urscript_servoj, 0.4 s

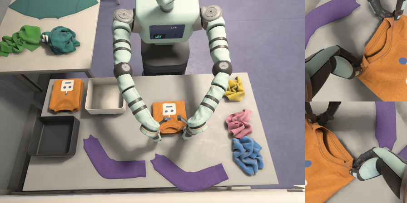R joints 100 23 -99 36 142 -85 43, 625 -72 797, -62 -1 -79, 77 21 -60, 1, tips 14 35 103, 17 49 104, 3 49 104. L joints 95 27 -83 43 128 -89 51, 619 77 796, -61 -1 -79, -77 20 60, 0, tips 14 -37 102, 18 -49 104, 3 -49 104. Torso joints 165. Base. Camera 912 -72 1797, -42 -2 -91, 2 100 -3
servoj([1.7487, 0.4023, -1.7308, 0.6259, 2.4857, -1.4786, 0.7484]) # right
rq_move(252) # right
set_thumb([0.014, 0.035, 0.103]) # right
set_index([0.017, 0.049, 0.104]) # right
set_middle([0.003, 0.049, 0.104]) # right
servoj([1.6554, 0.4701, -1.4529, 0.7461, 2.2292, -1.5593, 0.8823]) # left
rq_move(255) # left
set_thumb([0.014, -0.037, 0.102]) # left
set_index([0.018, -0.049, 0.104]) # left
set_middle([0.003, -0.049, 0.104]) # left
set_torso([0.165])
set_base([0.000, 0.000, 0.0000])

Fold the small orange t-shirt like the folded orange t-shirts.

servoj([1.7619, 0.4573, -1.7473, 0.7497, 2.4485, -1.4158, 0.7858]) # right
rq_move(254) # right
set_thumb([0.015, 0.046, 0.098]) # right
set_index([0.017, 0.041, 0.101]) # right
set_middle([0.003, 0.045, 0.103]) # right
servoj([1.6528, 0.5046, -1.4618, 0.8256, 2.2112, -1.5363, 0.9182]) # left
rq_move(254) # left
set_thumb([0.014, -0.046, 0.098]) # left
set_index([0.017, -0.041, 0.101]) # left
set_middle([0.003, -0.048, 0.103]) # left
set_base([0.000, 0.000, -0.0001])
